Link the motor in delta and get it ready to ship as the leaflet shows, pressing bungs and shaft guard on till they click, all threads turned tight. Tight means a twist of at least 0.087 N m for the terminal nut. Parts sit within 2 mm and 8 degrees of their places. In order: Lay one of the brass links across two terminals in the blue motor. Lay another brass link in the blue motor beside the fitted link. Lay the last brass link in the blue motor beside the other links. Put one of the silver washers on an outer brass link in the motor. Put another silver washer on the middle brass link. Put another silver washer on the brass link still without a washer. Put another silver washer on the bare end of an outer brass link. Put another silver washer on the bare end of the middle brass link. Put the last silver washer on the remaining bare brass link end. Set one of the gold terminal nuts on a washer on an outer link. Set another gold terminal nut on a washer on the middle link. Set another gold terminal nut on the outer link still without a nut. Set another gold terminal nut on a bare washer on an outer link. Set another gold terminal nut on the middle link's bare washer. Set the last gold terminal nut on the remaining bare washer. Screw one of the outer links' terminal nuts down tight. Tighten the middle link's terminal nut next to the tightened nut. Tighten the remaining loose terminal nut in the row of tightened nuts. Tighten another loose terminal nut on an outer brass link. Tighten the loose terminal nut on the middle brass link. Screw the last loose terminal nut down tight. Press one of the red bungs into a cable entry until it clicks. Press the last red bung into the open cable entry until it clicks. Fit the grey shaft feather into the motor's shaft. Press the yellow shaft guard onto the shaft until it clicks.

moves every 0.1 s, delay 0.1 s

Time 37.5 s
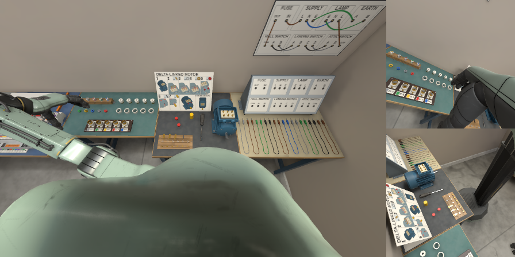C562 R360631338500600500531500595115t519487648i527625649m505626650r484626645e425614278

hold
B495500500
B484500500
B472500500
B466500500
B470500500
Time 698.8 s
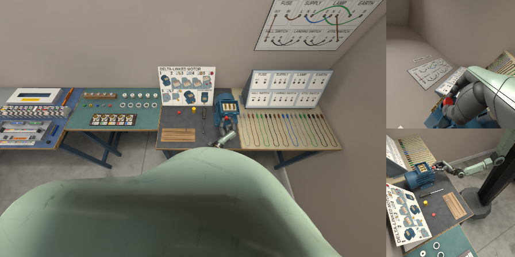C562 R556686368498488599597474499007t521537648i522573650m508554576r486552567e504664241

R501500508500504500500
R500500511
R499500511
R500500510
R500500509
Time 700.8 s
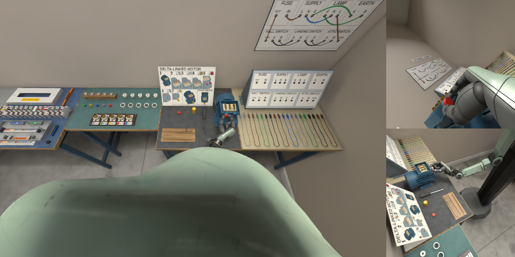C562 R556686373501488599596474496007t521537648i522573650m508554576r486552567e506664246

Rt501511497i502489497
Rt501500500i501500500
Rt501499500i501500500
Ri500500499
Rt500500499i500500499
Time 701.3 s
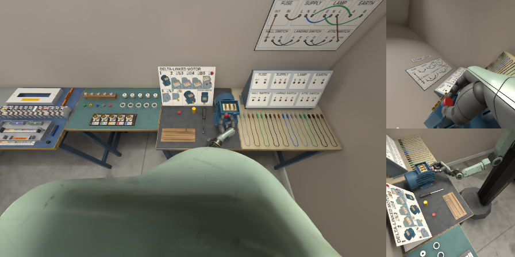C562 R556686373501488599596474496011t521534648i522575650m508554576r486552567e506664246

Rt500498499i500502499
Rt499495500i498507500m500499504r500498504
Rt499493500i498509500m500499507r500497507
Rt499496501i499506501m500500507r500498509
Rm500501505r500499507
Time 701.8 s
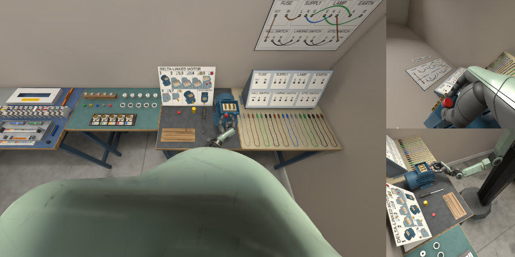C562 R556686373501488599596474496020t520529648i520583650m508553581r487549572e506664246

Rm499501504r500500505
Rr500500503
Ri499500500m500500503r500500502
hold
R500500499m500500502
R500499492
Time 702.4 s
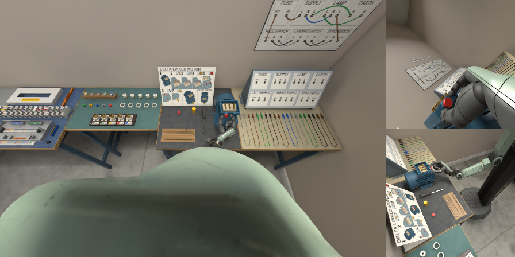C562 R556686373501488599596474496022t520528649i520584650m508554587r487549579e506664246

R499498484501500502500m500499502
R496498482504500507500
R492497485508501511500
R489499490510501513500
R489499494511501514500
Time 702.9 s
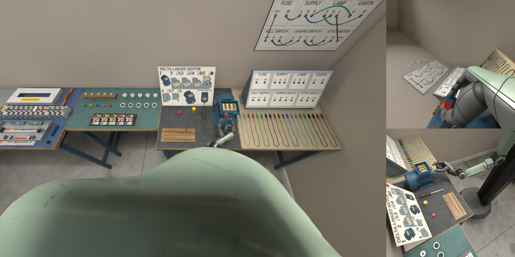C562 R554684365504480598599486493021t520528649i520584650m508553589r487549579e504664239

R489500495511500515500
R488499495511500515500
R488499495511501515500
R488499495511501515500
R488499496511500515500
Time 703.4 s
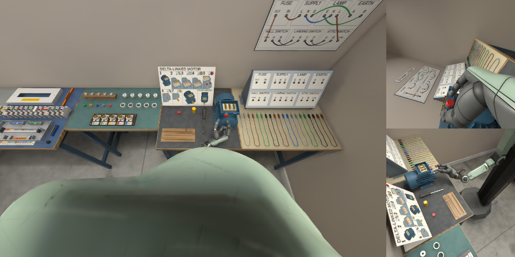C562 R548683362514463592598517492021t520528649i520584650m508553589r487549579e505664238

R488499497511500515500
R488499498511501515500
R488500499511501515500
R488501500511501514500
R488501501512501514500
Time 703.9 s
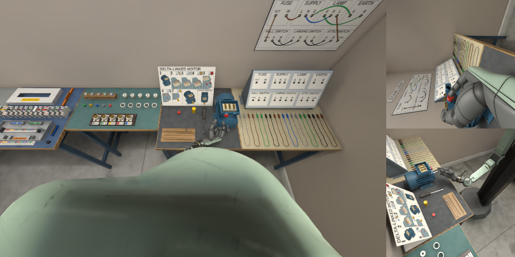C562 R542683360528450582589546497021t520528649i520584650m508553589r487549579e506664239

R487501502512501515500
R488501502511501515500
R488501503511501514500
R488502504511502514500
R487503505511502515500
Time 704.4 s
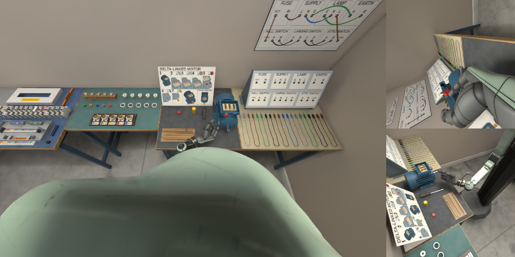C562 R536683360545443569573568508021t520528649i520584650m508553589r487549579e506664245

R487503506511502515500
R488503507511502515500
R488503507511502515500
R488503508511502515500
R488503508511502514500
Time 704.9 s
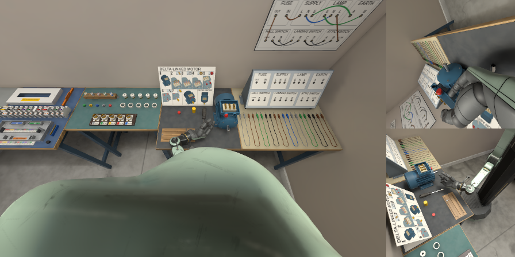C562 R530686363564446555551583522021t520528649i520584650m508553589r487549579e503664252

R488503508510503514500
R487503509510503515500
R488503509511503515500
R488503510511503515500
R488504510510503515500
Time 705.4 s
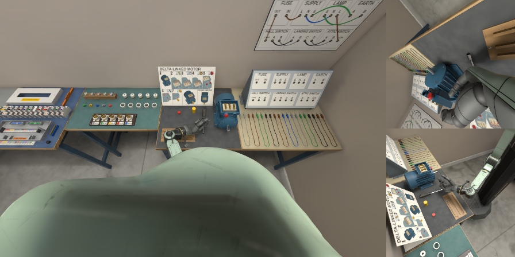C562 R523688367580456540529588538021t520528649i520584650m508553589r487549579e499663260

R488504510510503515500
R489504510510504515500
R489503511510504516500
R488504511510504516500
R488504511510504515500
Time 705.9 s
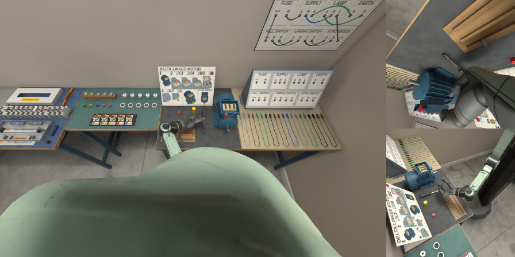C562 R517691372593476527506584554021t520528649i520584650m508553589r487549579e496661267

R489505511509504515500
R489504512509504516500
R489504511509504516500
R489504511509505516500
R489504511509505516500
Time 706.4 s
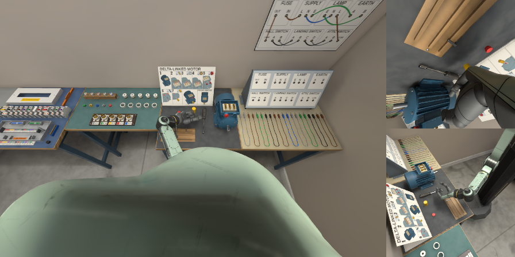C562 R511695378599500517488572568021t520528649i520584650m508553589r487549579e493659273

R490504512508505516500
R490504512508505516500
R490504512508506516500
R490504511508506516500
R490503511508506516500
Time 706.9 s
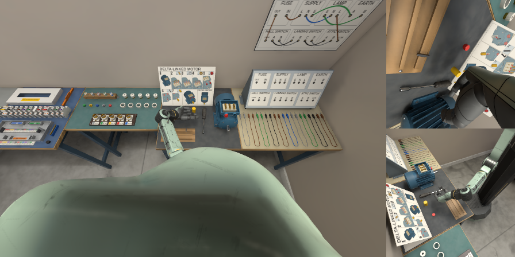C562 R505698384596528508477555581021t520528649i520584650m508553589r487549579e491657278

R490504511507506516500
R490504511507506516500
R491504511507506516500
R491504511506506516500
R491505511506506517500
